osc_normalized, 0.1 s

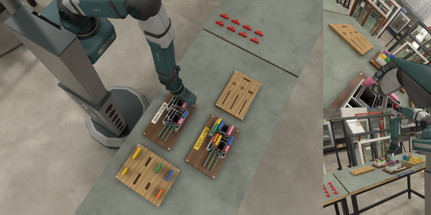R 109 -498 955, 3 2 -100, 2 -100 -2, 6, tips 15 35 124, 21 56 125, 4 56 125. Base. Camera -292 -583 1960, 29 16 -94, 53 -85 2

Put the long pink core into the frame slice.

[0.001, -0.002, -0.018, 0.003, -0.003, 0.002, 1.00, 0.000, 0.000, 0.000, 0.000, 0.000, 0.000, 0.000, 0.000, 0.000, 0.000, 0.000, 0.000]
